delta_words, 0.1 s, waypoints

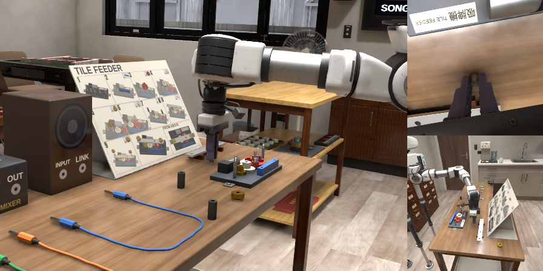R 40 350 1313, 0 100 -1, -44 -1 -90, 12. Base. Camera 373, 1 22 98, 100 -5 0

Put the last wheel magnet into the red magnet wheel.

R right 6 up 25 near 3 close 12 B499500500
